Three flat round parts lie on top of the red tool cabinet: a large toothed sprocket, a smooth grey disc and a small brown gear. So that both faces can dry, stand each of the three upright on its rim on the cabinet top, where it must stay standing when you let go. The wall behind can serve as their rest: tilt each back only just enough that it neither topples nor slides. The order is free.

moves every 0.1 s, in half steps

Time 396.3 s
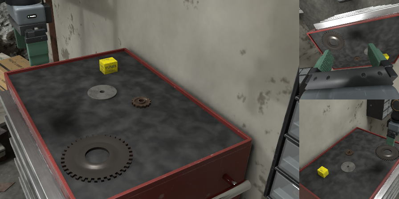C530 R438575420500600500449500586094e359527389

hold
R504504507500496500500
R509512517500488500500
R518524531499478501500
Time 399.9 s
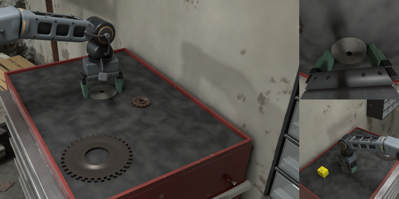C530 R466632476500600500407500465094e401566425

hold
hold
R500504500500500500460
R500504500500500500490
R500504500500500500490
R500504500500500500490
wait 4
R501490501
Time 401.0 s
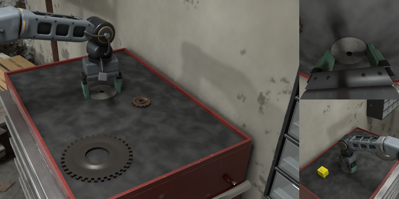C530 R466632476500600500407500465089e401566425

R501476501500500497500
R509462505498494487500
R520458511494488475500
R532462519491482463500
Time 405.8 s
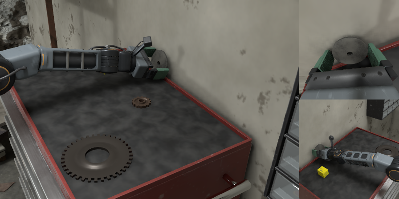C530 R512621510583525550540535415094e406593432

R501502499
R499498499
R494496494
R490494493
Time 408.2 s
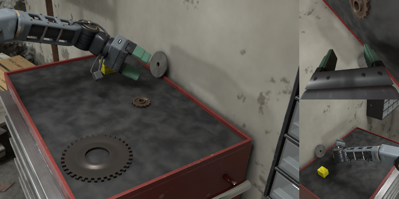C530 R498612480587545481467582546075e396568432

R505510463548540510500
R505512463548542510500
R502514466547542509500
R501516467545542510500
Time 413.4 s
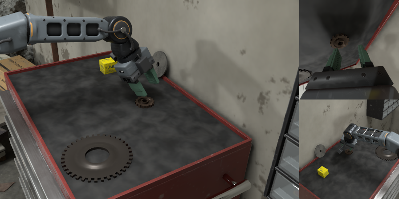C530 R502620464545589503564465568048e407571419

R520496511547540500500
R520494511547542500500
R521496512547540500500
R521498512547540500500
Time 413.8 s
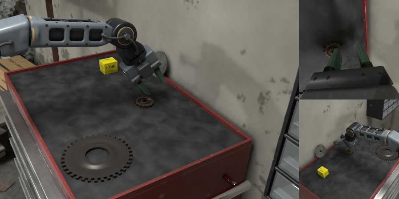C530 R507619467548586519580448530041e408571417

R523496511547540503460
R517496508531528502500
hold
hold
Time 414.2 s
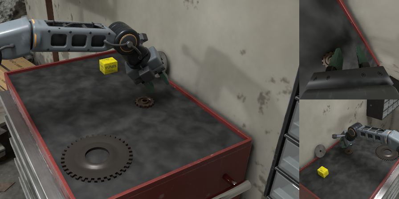C530 R510619469551581528584446500038e409571416

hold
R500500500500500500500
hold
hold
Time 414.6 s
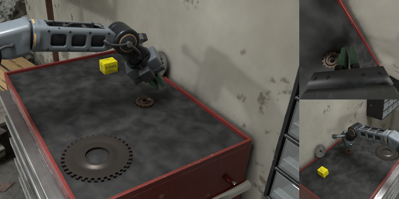C530 R510619469552581528584446500004e409571416

hold
R493492502496492501540
R489484503490482502540
R483478500484470499540
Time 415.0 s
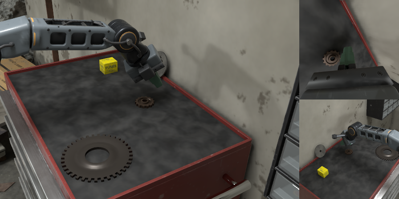C530 R509617469549582528584447508000e409571416

R480482495479460499540
R481488485475452501540
R483496481472448501540
R488504480472446498540
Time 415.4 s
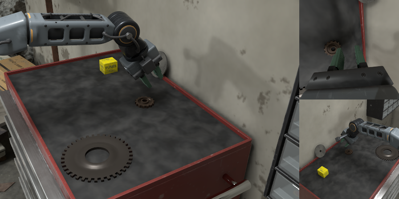C530 R505615467540587528575451545036e409569414

R490506482472444495539
R493508485474444495500
R496508487476444493500
R497510492477444492500
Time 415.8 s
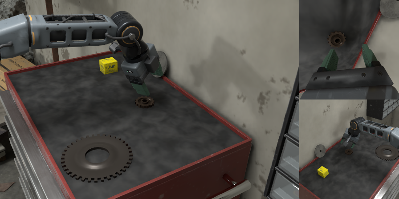C530 R503616463533591526545460580072e410571413

R499512496477444492500
R497512497479442491500
R497512500480442489500
R494512500481442488500
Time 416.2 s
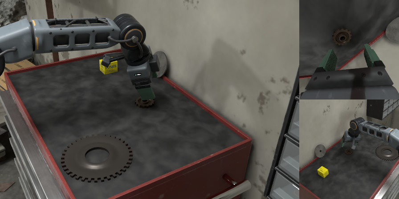C530 R503619463528592525504473596075e412574414

R494512503480442486500
R494510503481442488500
R492512503480444489500
R494512503483448489500
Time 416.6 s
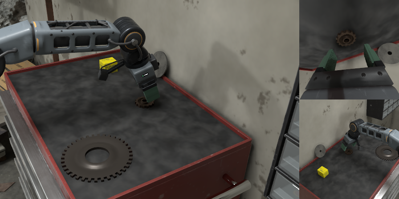C530 R501621463527593524460488591075e411574414

R494512506484454490500
R496514504487466493500
R497512503491478495500
R499508501497488497500
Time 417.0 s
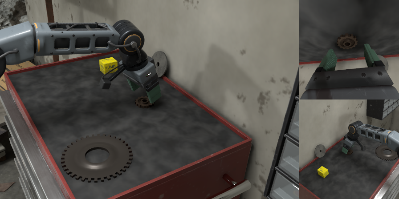C530 R500624464526594522436499577075e411575415

hold
hold
R500500500500500500500
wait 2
R501510499
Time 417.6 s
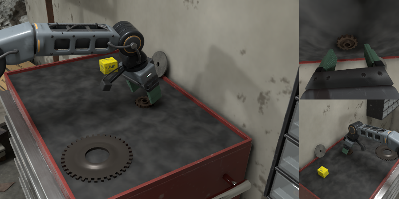C530 R500625464526594523435500576075e411575415

R501518496
R501524496
R501520499
R500516500
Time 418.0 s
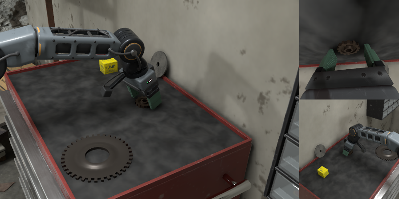C530 R501629464526594523435500576075e412575415

R500512500
hold
hold
R500504500499500501460
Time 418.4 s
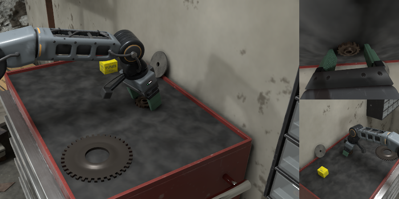C530 R501630464526594523435499576075e412575415

R500504500497500500460
R500504500499500499460
hold
R501504499500500500460
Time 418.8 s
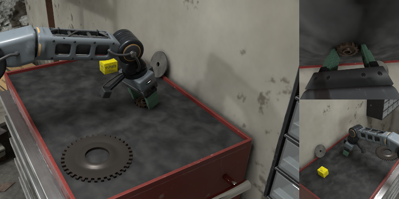C530 R500630464526594523435499576057e412575415

R503504497500500500460
R503504497499500499460
R501504499499500499490
R501504499500500500490
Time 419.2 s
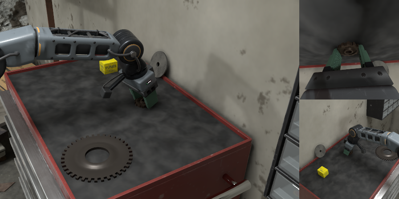C530 R500630464526594523435500576048e412575415

R501504499499500501490
hold
hold
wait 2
R503490500500500500500
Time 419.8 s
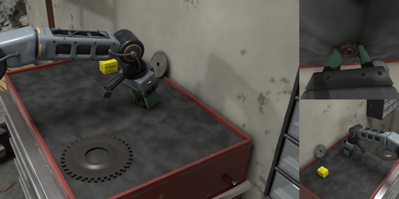C530 R500630464526594522435500576048e412576415

R503476500501502501500
R501464501510512504500
R501464504520522508500
R504470507530530515500
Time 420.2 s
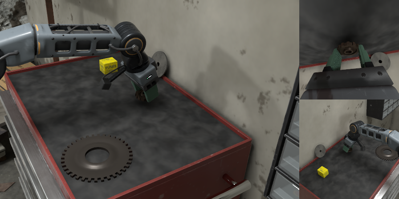C530 R501623464524593529444489582048e412575414

R507476510537536519500
R511482508540542519500
R513486510540542522500
R514488511541540523500
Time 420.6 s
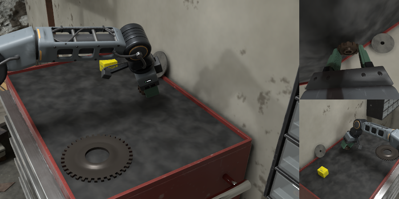C530 R503620467521585548476456587048e414576411

R517492511541542523500
R517492511539542523500
R517494511539542523500
R519496510540540525500
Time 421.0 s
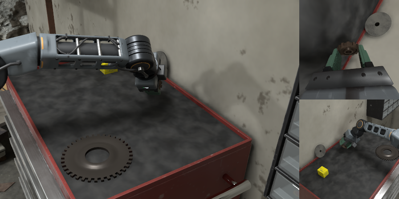C530 R507618469525572565513431571048e415577408

R519492510540540525500
R519492510539542526500
R517492508537542525500
R519494507537542525500
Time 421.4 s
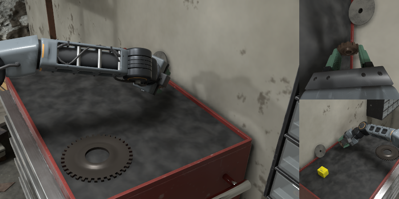C530 R511617471534557574546421540048e415575407

R519496507539542526500
R519496507537542528500
R517496505537542528500
R518498504536542526500
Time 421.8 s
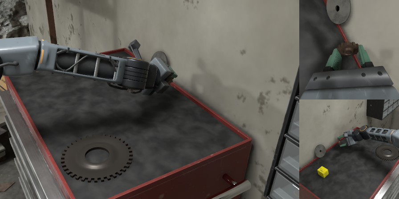C530 R515616473548545576569428499048e414573407

R518500504536542526500
R518500504537542528500
R516500504537542528500
R516504501535542528500
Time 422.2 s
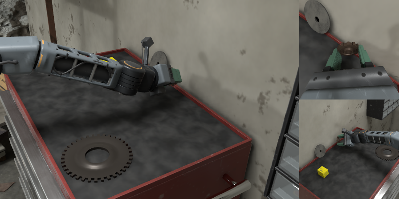C530 R519617473562537569576450458048e413572409

R516506501535542528500
R514512500535542528500
R513516501535542528500
R513520501532538528500
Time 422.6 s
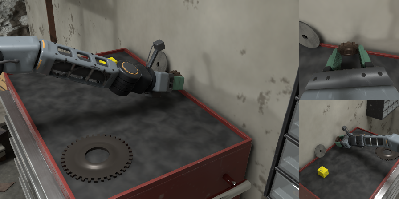C530 R522620473574536556565481426048e412573412

R511522500527534523500
R508520500520526517500
R506514500514516511500
R504508501507508507500
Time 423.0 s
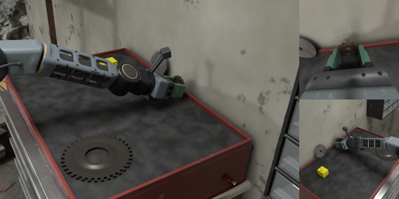C530 R524624473579538548552500415048e412576414

hold
R500500500500502500500
hold
hold
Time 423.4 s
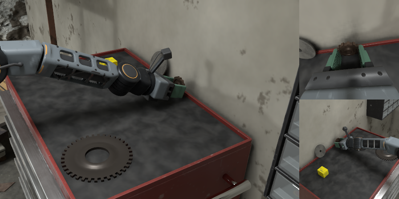C530 R524624474579538547551500414048e412577415

hold
R501498501
R506500503
R507500504
R507500504
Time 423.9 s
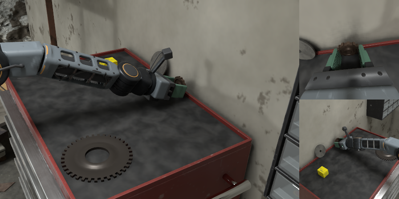C530 R525624474579538547551500414048e413578415

R506500503
R507500504
R507502504
R507504504
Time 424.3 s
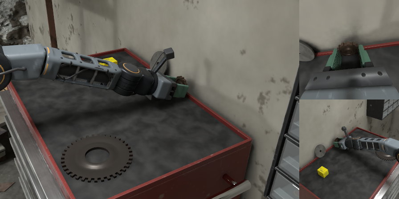C530 R526625475579538548551500414048e414581416

R506508503
R503508500
R500506500
hold
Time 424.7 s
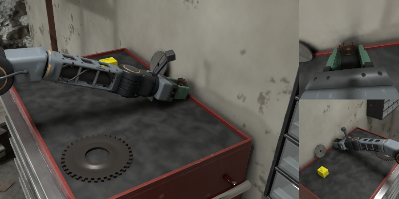C530 R527626475579538548551500414048e414583416

hold
hold
R500502500
R500504500
hold
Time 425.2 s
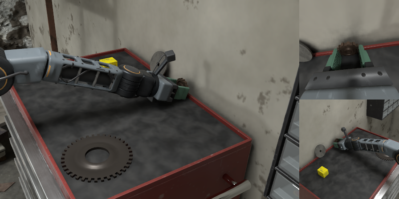C530 R527627475579538548551500414048e414583416

hold
hold
R500502500500500500540
R500502500500500500540
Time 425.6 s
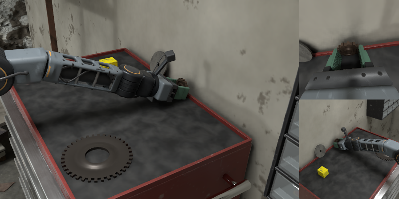C530 R527627475579538548551500414048e414583416

R500502500500500500540
R500500500500500500540
R500498500500500500533
hold
